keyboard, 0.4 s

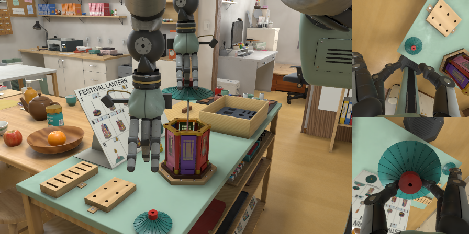R 36 193 896, 3 100 -2, 1 -2 -100, 39, tips 0 -30 145, 23 88 140, 0 27 146, -23 88 141. L -60 288 590, 0 100 -1, 0 1 100, 37, tips 0 28 145, 23 -101 131, 0 -26 147, -23 -101 131. Base. Camera 1310, 0 33 94, 100 -1 0

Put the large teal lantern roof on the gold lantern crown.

R> d4 f12 s11 x15
